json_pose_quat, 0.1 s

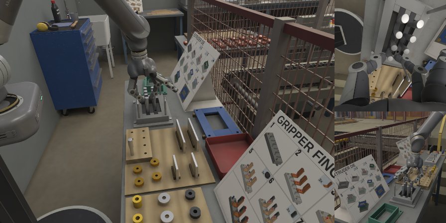R 550 98 971, 6 1 -100, 100 4 6, 21, tips 0 -23 176, 30 125 157, 0 21 178, -30 124 158. Base. Camera 340 -745 1427, 29 80 -53, 93 -36 -4
{"arm": {"position": [0.550, 0.098, 0.971], "rotation": [0.017, 0.692, 0.721, 0.026], "gripper": 0.021, "thumb": [0.000, -0.023, 0.176], "index": [0.030, 0.125, 0.157], "middle": [0.000, 0.021, 0.178], "ring": [-0.030, 0.124, 0.158]}, "base": [0.000, 0.000, 0.000]}

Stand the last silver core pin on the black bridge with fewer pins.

{"arm": {"position": [0.550, 0.098, 0.991], "gripper": 0.022, "index": [0.030, 0.124, 0.157], "ring": [-0.030, 0.124, 0.157]}}
